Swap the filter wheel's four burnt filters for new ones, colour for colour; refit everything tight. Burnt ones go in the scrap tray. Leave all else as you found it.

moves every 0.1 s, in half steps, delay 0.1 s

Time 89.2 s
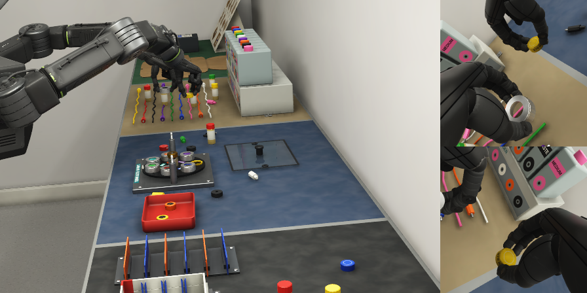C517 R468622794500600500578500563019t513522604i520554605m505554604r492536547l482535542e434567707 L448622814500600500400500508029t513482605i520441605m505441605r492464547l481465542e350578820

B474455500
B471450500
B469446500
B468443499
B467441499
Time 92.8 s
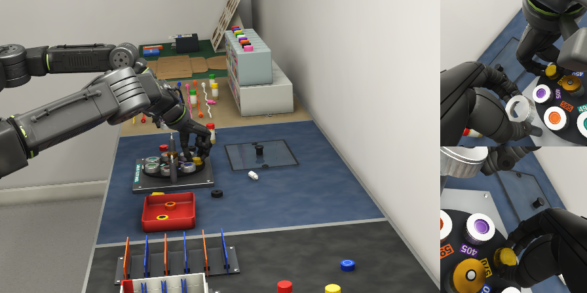C517 R474641692500600500577500563019t513523604i520554605m505554604r492536547l482535542e443578604 L456622709500600500400500509029t513482605i520441605m505441605r492464547l481465542e359578714

hold
Rt501508498i499496499 Lt503483496i499510497
R499498497500498500500t500503500i500499500m500499500 Lt503481495m499507498
R498498496500496500500t500499500i500501500m500501500 Li498511497
Rt500499500i500501500m500502500 Lt502481495
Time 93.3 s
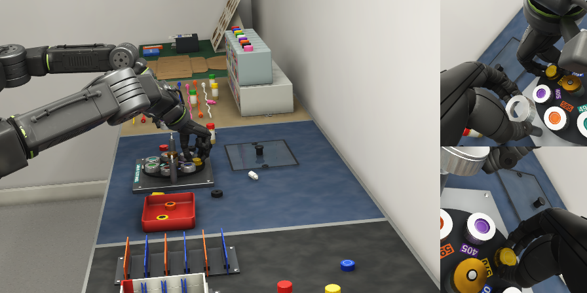C517 R474642692500600500577500563020t513522604i520554606m505554604r492536547l482535542e443579604 L456622709500600500400500509029t513482605i521441605m505441605r492464547l481465542e359578714

R498500496502496501500t500498500i500502500m500502500
R499496497502496501500t500498500i500502500m500503500
R498482496500496500500t500497500i500504500m500504500
R497464491500494500500i500503500m500504500 L501498496
R492450466500480500500i500503500r500500503l500499501 L510502485500502500500
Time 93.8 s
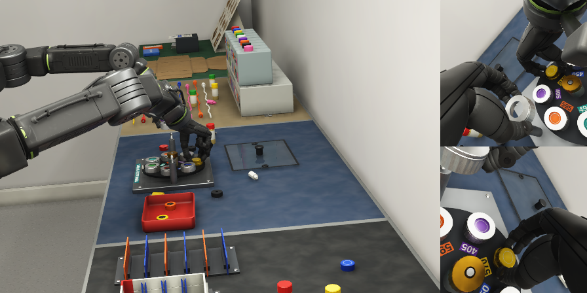C517 R474641692500600500575500566026t512519604i520558606m505558604r492536547l482535542e444578603 L456622709500600500400500509029t513482605i520440605m504441605r492464547l481465542e359578714

R488444436500464500500m500501501r500499503l500499504 L523506472500506500500t501482495m501507498
R483444404500446500500r500498506 L541512453500510500500
R480446387502434501500r500500504l501499505 L555518440500514500500
R478450386502432501500r500500503 L567526429501516498500
R479458399500440500500r500500502l500499503 L568536428501518498500
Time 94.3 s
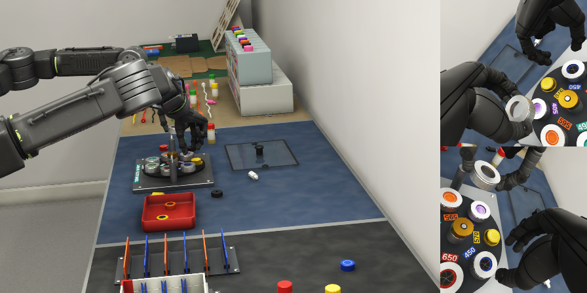C517 R471629677500600500552500585030t512518604i520561606m505560605r492534552l482533547e452571583 L463624703500600500401500514029t513482605i520441605m505441605r492464547l481465542e366580710

R483466421500452500500e514504415 L552552444501514498500e563534453
R488476443499464502500r500500502l500500501 L531562465e541534468
R490484469r500500501 L512560486500504500500
R493492486499490502500 L502548497
L498534499
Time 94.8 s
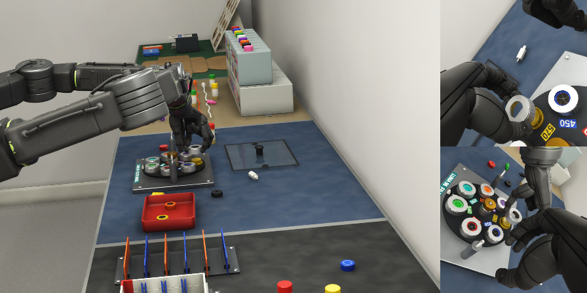C517 R468622661500600501520499598030t512518604i520561606m505560605r492534555l482533550e456572564 L474636692500600500403500523029t513482604i520441605m505441605r492464547l481465542e377587701

L497524498
L497514498
hold
Lt500482496
hold
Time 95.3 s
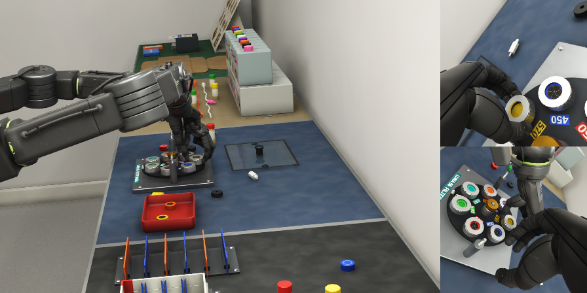C517 R468622660500600500519500598030t512518604i520561606m505560605r492534555l482533550e456572563 L474641692500600500403500524029t513482604i520441605m505441605r492464547l481465542e378590701

hold
hold
hold
R499500502
hold
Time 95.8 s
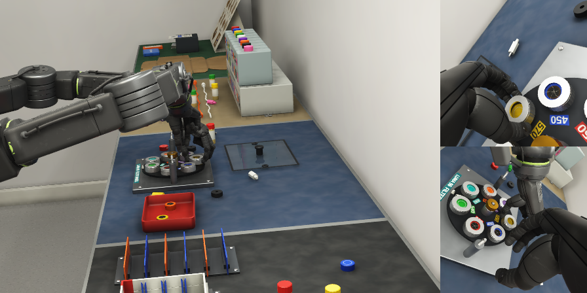C517 R468622660500600500519500598030t512518604i520561606m505560605r492534555l482533550e456572563 L474641692500600500403500524029t512482605i520441605m505441605r492464547l481465542e378590701

hold
R497498501 Lt502481496
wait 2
L497500501500498500500t501490498i499505499m500504499
Lt500500499i500501500m500501500
L497500501498496499500t500501500i500499500m500499500
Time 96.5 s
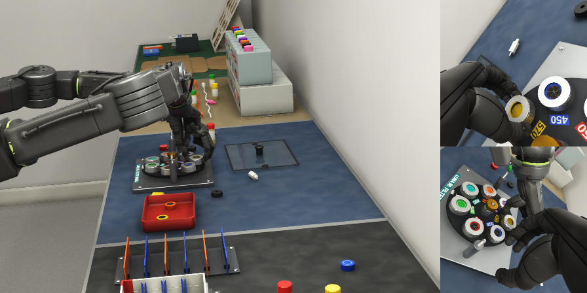C517 R468622661500600500519500598030t512518604i520561606m505560605r492534555l482533550e456572563 L474641692499600500403499523030t512483605i520440605m505441605r492464547l481465542e378590701

L497498498t500501500i500498500m500498500
L497492498501500498500t500501500i500498500m500497500
L497486498501504498500t500502500i500498500
L498478499
L497474501m500499500r500501503l501501502
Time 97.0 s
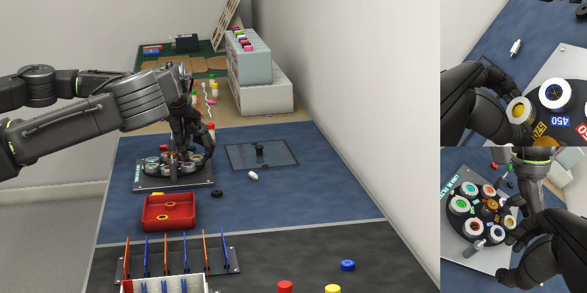C517 R468622661500600500519500598030t512518604i520561606m505560605r492534555l482533550e456572563 L474640692500600500403500523036t512486605i520437605m505437605r492464547l481465542e378590702

L497480501t501500500l501501504
Lt501499500r500502506l500501503
L497496498r500500503l500501505
Lr500499503
Lr500500502
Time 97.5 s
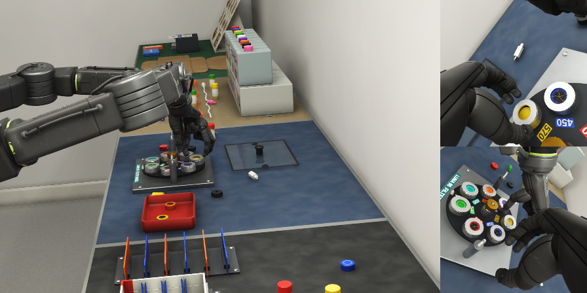C517 R468622661500600500519500598030t512518604i520561606m505560605r492534555l482533550e456572563 L474637692500600500403500524036t512486605i520437605m505437605r492465552l482467548e377588702

hold
Li500499500l500500501
Lr500501501
L497500501
hold
Lr500500501
L496498499
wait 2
Lt500494500i500505500m500506500
Lt500488500i500511500m500511500
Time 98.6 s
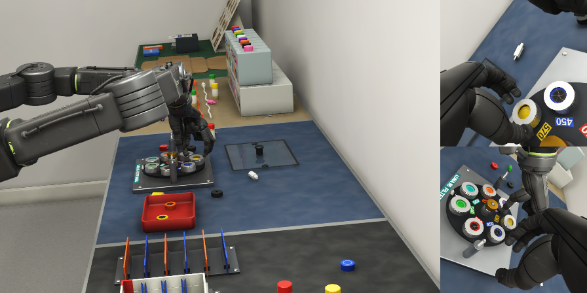C517 R468622661500600500519500598030t512518604i520561606m505560605r492534555l482533550e456572563 L474637692500600500403500524036t512485605i520436605m505437605r492466555l482467550e377588702

Lt501492499i499503500m500504499
Lt503474491i498513497m499512495r500500498l501500498
Lt500498500i500504500m500503500r499500500l501500500
Lt501490496i500507498m500506498r500500499l501500500
Lt503476486i498515494m500514493r500500498l500500499
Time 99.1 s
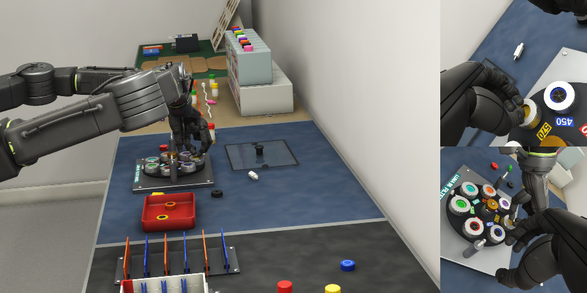C517 R468622661500600500519500598030t512518604i520561606m505560605r492534555l482533550e456572563 L474637692500600500403500524005t514467602i519449604m505449604r491466555l482467549e377588702

Lt500500501i500501500m500501500r500500501l500500501
L497500498t501491496i499506498m499505499r500500499l500500499
L497506498t498515506i501495502m499493504r500500502l500500501
L497510498r500500501
L497514498t499513504
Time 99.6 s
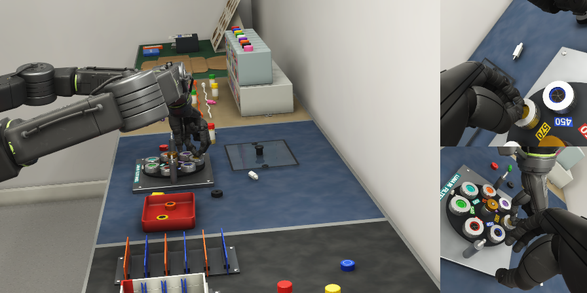C517 R468622661500600500519500598030t512518604i520561606m505560605r492534555l482533550e456572563 L474638692500600500403500524001t513465602i519451604m505452604r492466555l482467549e377589702

L497514498m500497501
L497520498t500506501
L497524501t500507501
L497528501t500508502m500498501
L497530501t500508502i501498501
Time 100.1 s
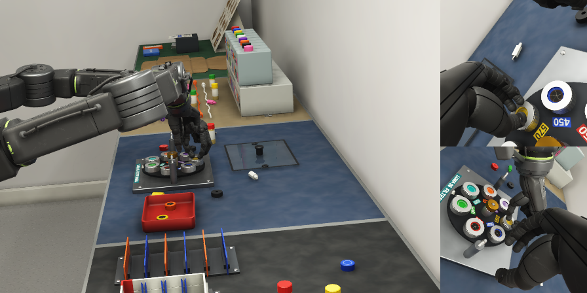C517 R468622660500600501519499598030t512518604i520561606m505560605r492534555l482533550e456572564 L474639692501600500403501523008t512470603i519449605m505449604r492466555l482467550e377590702

Lt500509503i501497501
L497528501t501510503m500498501
Lt501511503m500497501
Lt501512503i501497501
Lt501513503
R504500498500494500500 L497520501t501521503i501490501m500491501
R506500492500484500500 L497504501t501529501i501482500m500483500
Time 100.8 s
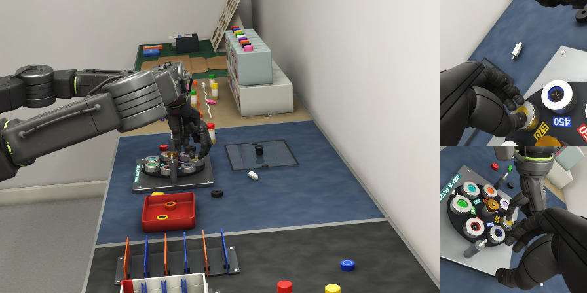C517 R468622660500600500519500598030t512518604i520561606m505560605r492534555l482533550e456572564 L474639692501600500403501523008t513469603i520449605m505448605r492466555l482467550e378590701

R510500485500468500500 L497480498t501535501i501478500m500480500e500482500
R514498476500452500500 L493448493t501535500i500490500m500488500e497464501
R513496470500440500500 L483434472500504500500t500514499i499501500m500499500
R515496467500436500500 L470450441500510500500t499491500i499505500m500505500
R515498471500442500500 L468490433500512500500t499485501
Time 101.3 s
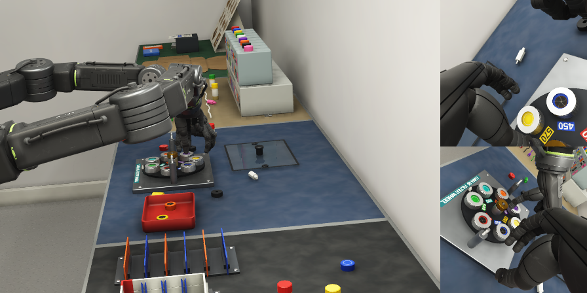C517 R471622657500600500491500600030t512518604i520561606m505560605r492534555l482533550e457578561 L473633690500600500403500524060t514503604i520431605m505429605r492466555l482467550e377585702

R512500479500454500500 L477534448
R508502488500470500500 L487554472t500494500
R504500493 L493552488
L495540497500502500500
R497498498 L496528499
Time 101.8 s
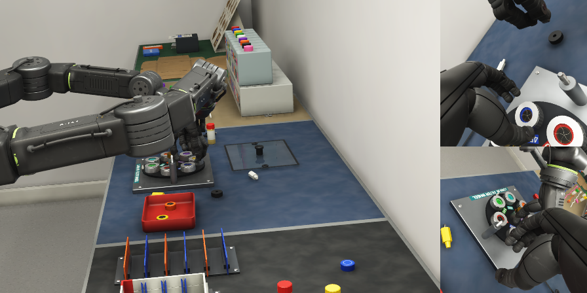C517 R474622652499600500460499592030t512518604i520561606m505560605r492534555l482533550e458583563 L469638680500600500404500529041t513488605i520434605m505434605r492466555l482467550e375586704

L496520499
hold
hold
hold
hold
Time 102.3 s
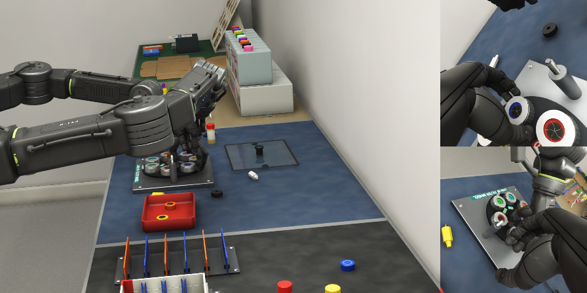C517 R474622652499600500460500592030t512518604i520561606m505560605r492534555l482533550e458583563 L469642680500600500405500530041t513487605i520434605m505434605r492466555l482467550e375588704

Lt500496500i500505500m500505500
hold
Lt500496500i500505500m500505500
Lt500496500i500505500m500505500
Lt500501500i500505500m500505500
Lt500493499i500503499m500503499
Lt502477494i499509497m500509496r500500498l500500498
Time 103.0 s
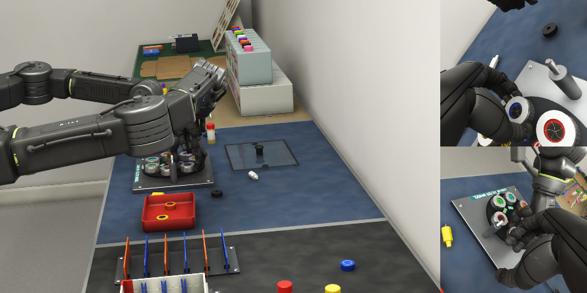C517 R474622652500600500460500592030t512518604i520561606m505560605r492534555l482533550e458583563 L469642680500600500405500530032t513485605i520440606m505440606r492466555l482467550e375588704

Lt504464486i498515495m499515493l501500498
Lt504463484i498517494m499516493r500500497
L498494499t504463484i497519494m500518493l501500498
L498490499r500500498
L498488499r500500498l500500498
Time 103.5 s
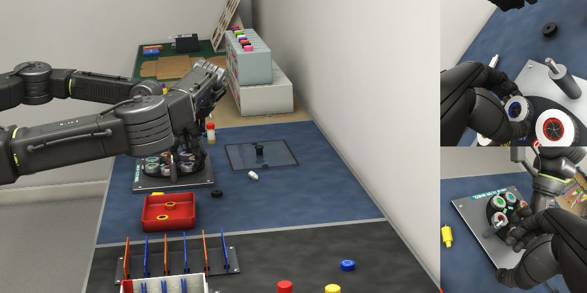C517 R473622652500600500460500592030t512518604i520561606m505560605r492534555l482533550e458583563 L469642680500600500405500530028t512481604i520441605m504441605r492466553l483467548e375588704

L498486499m499519492r500500498l500500498
L498482499e503486495
L498480499r500500498l500499498e503486495
L496486499e502492497
L496490499e501498498
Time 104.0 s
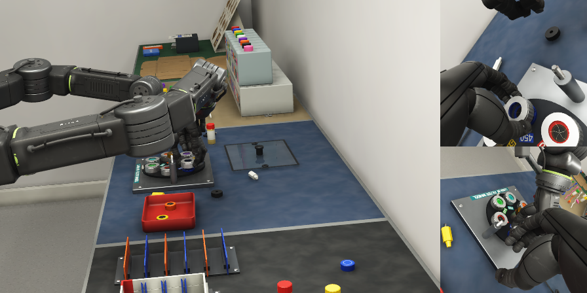C517 R473622652500600500460500592030t512518604i520561606m505560605r492534555l482533550e458583563 L469639680500600500405500530028t512481604i519441605m504441605r492467550l482467545e375586704

L497494501r500499499l500499499e504502498
hold
hold
hold
R493502517m500501500 L496480502t504466486i499518494m501517493r499499499
R491506538 L492464509t503471489i499515495m501515494
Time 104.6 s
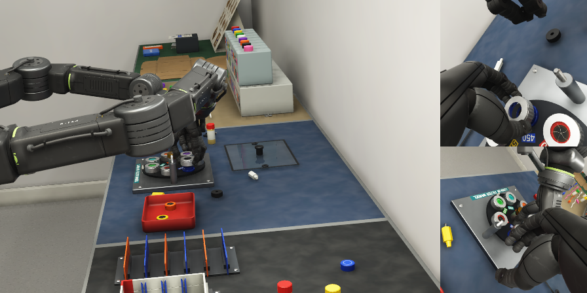C517 R474622652500600500460500592030t512518604i520561606m505560605r492534555l482533550e458583563 L469638680500600500405500530028t513481604i519441605m504441605r492466548l482465543e375585704

R488510564e493500570 L481454535t503474491i498514496m500513495
R485516584e487500588 L468456565t503476492i497512497m499512496r500499499
R481524603 L453458594t502477493i498511497m499511496
R479534609 L447458607t502479494
R483550590501500498500 L447462607i499511497m500510496e452496532
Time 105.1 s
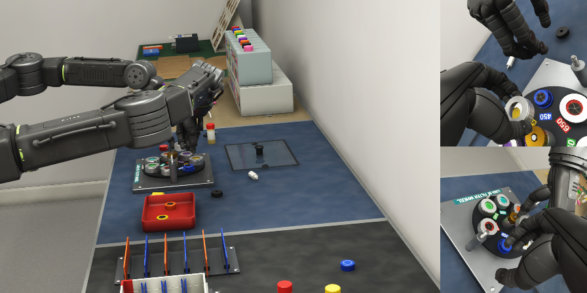C517 R471626667499600500460500592031t512518604i520561606m505561605r492534555l482533550e456584578 L465630690500600500405500530028t513482604i520441605m505441605r491464547l482465543e369583708

R487562561 L455466595t501480495i498510498m501510497
R493560529 L464474572m501509497
R496550509 L475480548t501480495
R498536499 L485488526
R498528499 L493494510
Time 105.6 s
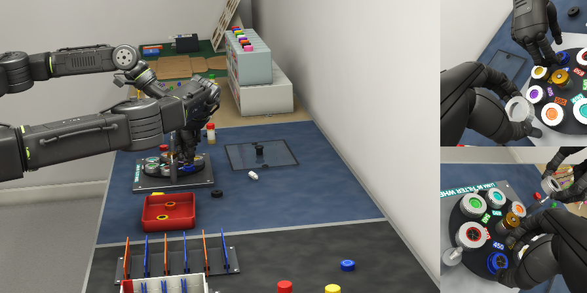C517 R469638680500600500460500592031t512518604i520561606m505561605r492534555l482533550e451591592 L455623710500600500405500530029t513482605i520441605m505441605r491464547l482465543e359582714

Lt501481495i499509498
hold
R498500496
hold
hold
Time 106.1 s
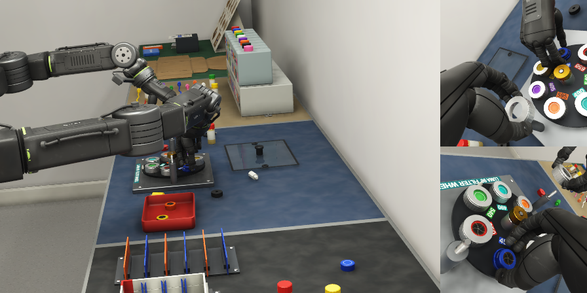C517 R469641681500600500460500592031t512518604i520561606m505561605r492534555l482533550e451593592 L455622712500600500405500530029t513482604i520441605m505441605r491464547l482465543e359582715

hold
hold
hold
R498498496 L499498497
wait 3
R499498497t500505500i500494500m500495500
hold
Rt500505500i500494500m500495500
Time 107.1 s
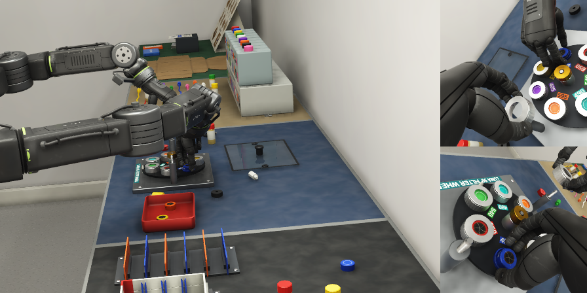C517 R469641680500600500460500592028t512519605i520559606m505560605r492534555l482533550e452593592 L455622712500600500405500530029t513482604i520441605m505441605r491464547l482465543e359582715

Rt500505500m500496500
Rt501505499i499497499m500498499
Rt501509497i499495498m500496498r500500498l500500498
R498498496t501510497i499494498l501500498
R498494496t501511497i499493498m500494498r500500498
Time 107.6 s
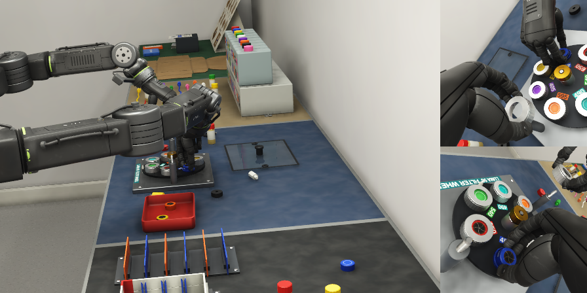C517 R469641680500600500460500592020t512523604i520555605m505556605r492534555l482533549e452593592 L455622712500600500405500530029t513482604i520441605m505441605r491464547l482465543e359582715

R498482496r500500498l501501498
R498464496i499492498r500500498
R497446483500502500500t501511497r500500498l500500498
R495432461500506500500r500500498l500500498e516456455
R495436425500512500500t502512497r500500498
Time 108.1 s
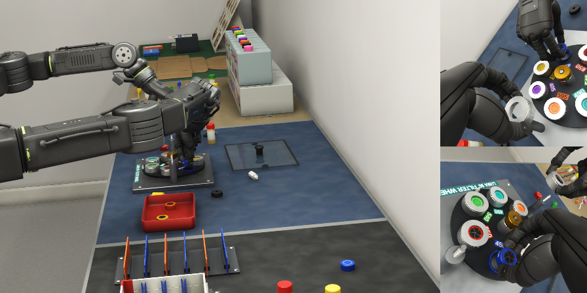C517 R469636680500600500460500592018t512523604i521554605m505555605r492534551l483533546e452590591 L455622712500600500405500530029t513482604i520441605m505441605r491464547l482465543e359582715

R494458387500516500500t502514496m499494498r500500498l500500498
R492480362499520502500i498492498r500500498l500501498
R491494352499522502500e513482345
R490498351499522502500t502514496r500501499
R489500352499522502500l500501499
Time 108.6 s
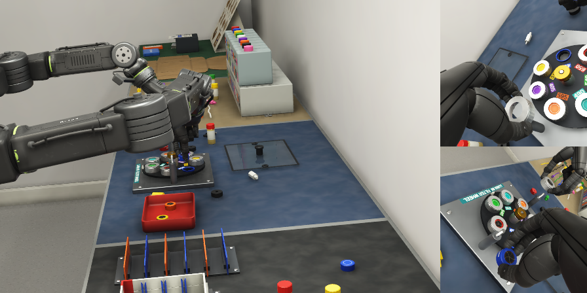C517 R468628656501600500472500596018t512524604i520554606m505555605r492534548l482534543e458582562 L455622712500600500405500530029t513482604i520441605m505441605r491464547l482465543e359582714

R489504352499522502500
R490512353499522502500r499501499
R490534375499520502500
R493562411499514502500e469524424
R494574448499508502500
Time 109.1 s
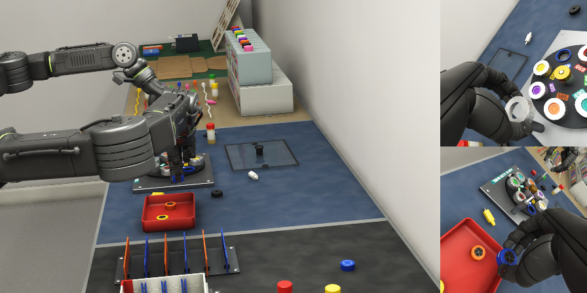C517 R466630624501600501489499599018t512524604i520554606m504555605r491536547l482535542e452584529 L455622712500600500405500530029t513482604i520441605m505441605r491464547l482465543e359582714

R497570476
R497554493
R498538499
R498524499
hold
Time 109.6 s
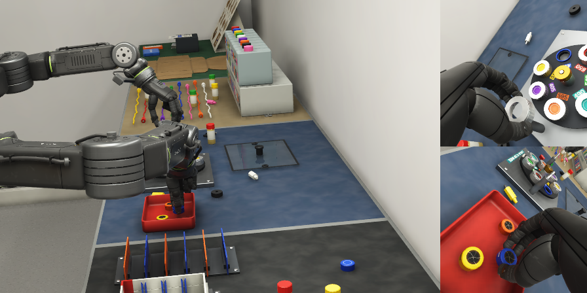C517 R466644617500600500493500600018t512524604i520554606m504555605r491536547l482535542e449589523 L455622712500600500405500530029t513482604i520441605m505441605r491464547l482465543e359583714

hold
hold
R497498501
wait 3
R496498502
hold
hold
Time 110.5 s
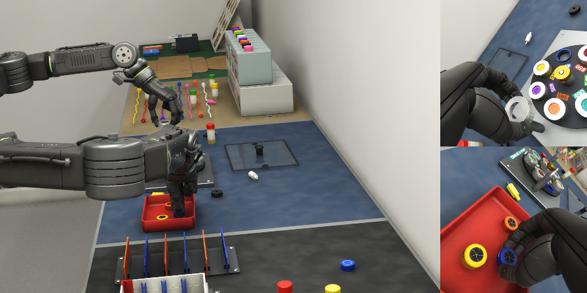C517 R466646617500600500493500600018t512524604i520554606m504555605r491536547l482535542e450589524 L455622712500600500405500530029t513482604i520441605m505441605r491464547l482465543e359583714

hold
R498500499500502500500t501511497i499493498m501495498
Rt500504499i500498499m500498499
R498498499500504500500t500499500i500501500m500501500
R497494501t500499500i500501500m499501500
R497478501t500498500i500502500m500502500
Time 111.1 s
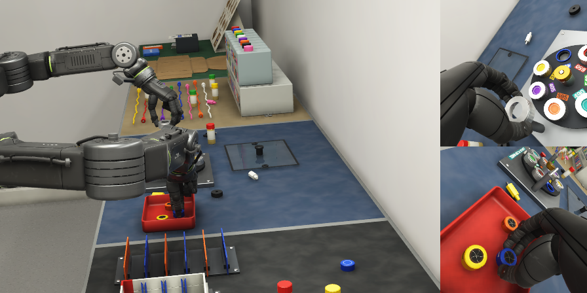C517 R466646617500600500494500600020t512522604i520555606m505555605r491536547l482535542e450589524 L455622712500600500405500530029t513482604i520441605m505441605r491464547l482465543e359583714

R498458499500502500500t500498500i500503500m500503500
R506428492500504500500t500496500i500506500m500505500r500499501l500499501
R518412481498508499500r500498503l501498502
R546420454500520500500t501498500m501502500r500499505l500499503
R574446427500532500500l500499503e474488460
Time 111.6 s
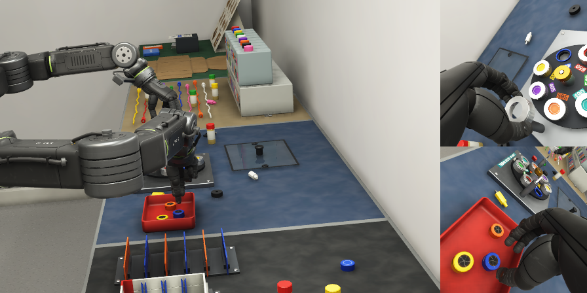C517 R467635616500600500497500600030t512518604i520561606m504560605r491535548l482534543e448586522 L455622712500600500405500530029t513482604i520441605m505441605r491464547l482465543e359583714

R594472407500540500500i499500500r500500502l500499505
R602488400500542500500r500500502
R603496398498544499500
R604500399498544499500r500500502
R604500399498544499500r500500502
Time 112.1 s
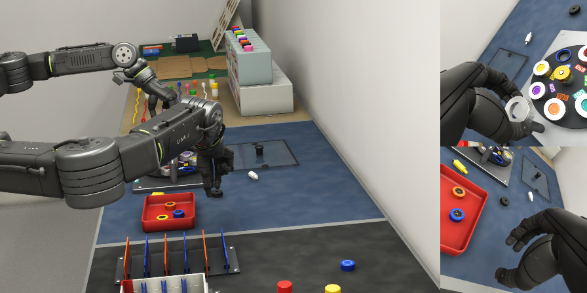C517 R488627597499600501526499597031t513518604i520562606m505561605r491534553l482532549e442587512 L455622712500600500405500530029t513482604i520441605m505441605r491464547l482465543e359583714

R604500396498544499500
R604500396498544499500
R604500396498544499500
R604500399498546499500e513494516
R604500399499546497500e516486523
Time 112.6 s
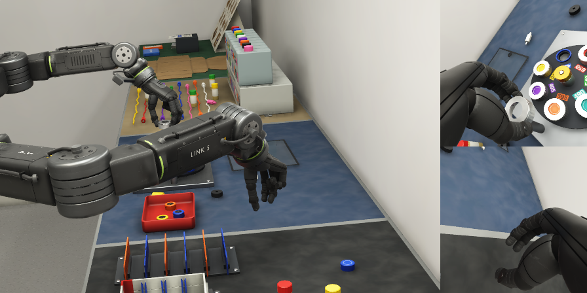C517 R512628574499600501557500582031t513518604i520562606m506561605r491534555l482532549e440588510 L455622712500600500405500530029t513482604i520441605m505441605r491464547l482465543e359583714

R604498399498544496500e524486533
R602500400497544498500
R592512410497540498500
R576526426497534498500
R549538453497522498500 Lt502481495i499510497m499508497
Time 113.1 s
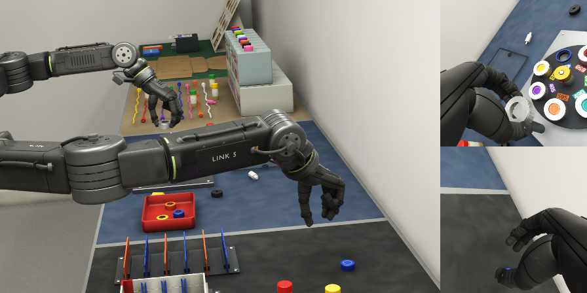C517 R535628551499600501581500559031t513518604i520562606m506561605r491534555l482532549e446586517 L455622712500600500405500530029t513482604i520441605m505441605r491464547l482465543e359583714

R523542477
R506530492
R498514499
hold
hold
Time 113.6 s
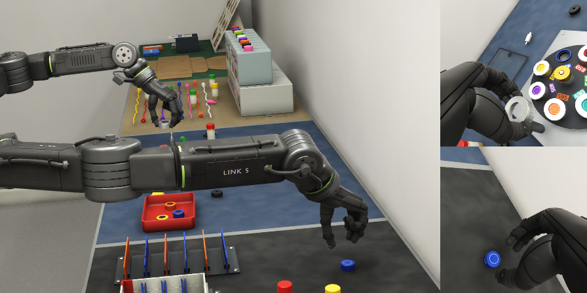C517 R542636545500600500586500551031t513518604i520562606m506561605r491534555l482532549e449589522 L455622712500600500405500530029t513482604i521442605m504441605r491464547l482465543e359583714

R497498501
hold
R499500502t500498500i500501499m500502500
R504516505
R510532509i500501500
R510542509
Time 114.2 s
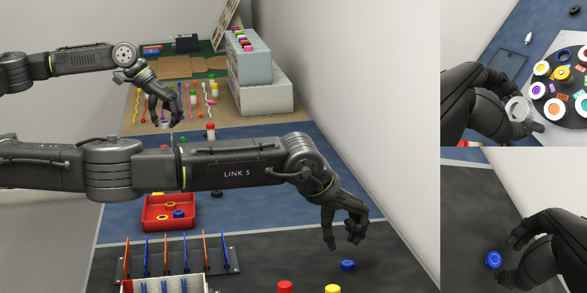C517 R542638545500600500586500551033t513516604i520562605m506563605r491534555l482532549e449589523 L455622712500600500405500530029t513482604i521442605m504441605r491464547l482465543e359583714

R507544507
R502538504
R499528502501500498500
R497514501
R496504499
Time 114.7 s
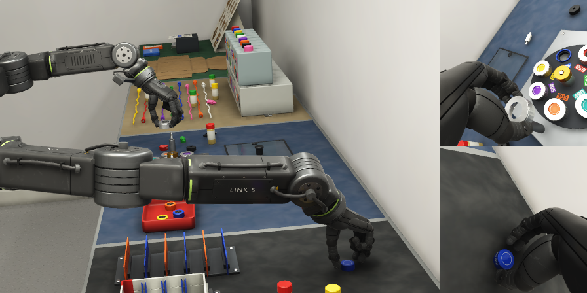C517 R544647546500600500586500551034t513516604i520563605m506563605r491534555l482532549e452594528 L455622712500600500405500530029t513482604i521442605m504441605r491464547l482465543e359583714

hold
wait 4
R494496501
hold
hold
hold
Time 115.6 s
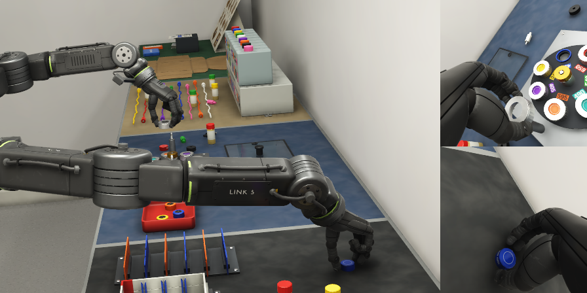C517 R544647546500600500586500551034t513516604i520563605m506563605r491534555l482532549e451594527 L455622712500600500405500530029t513482604i521442605m504441605r491464547l482465543e359583714

Rt500505500i500495500m500495500
hold
Ri500495500m500495500
Rt500503500i500495500m500495500
Rt500503500i500495500m500495500
Rt500503500 Lt500481496i498510498m501508498
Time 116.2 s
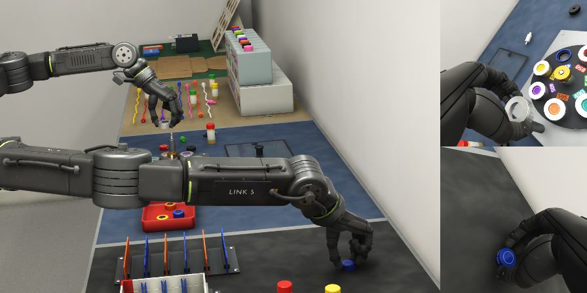C517 R544647546500600500586500551023t513521604i520556605m506557605r491534555l482532549e451594527 L455622712500600500405500530029t513482604i521442605m504441605r491464547l482465543e359583714

Ri500499499m500499499
Rt501509498i500497499m500497499r500500499l501501499
Rt501514496i499494498m499495498r500500498l501500498
Rt501514496i499493498m499494498l501500498
R496496502t501514496i499491498m500492497r500500498l501500498
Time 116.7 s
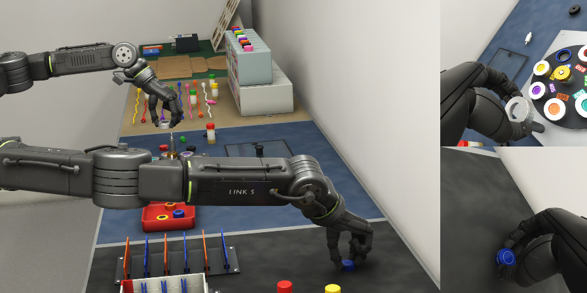C517 R544647546500600500586500551019t513523604i520555605m505555605r491534554l482533549e451594527 L455622712500600500405500530029t512482605i520441605m505440605r491464547l482465543e359583714

R496492502m500492497r500500498l501500498 Lt503481495
R497480501r500500498l500500498
R496462499r500500498l500500498
R495438504
R492410509500498500500r500500498l500501498
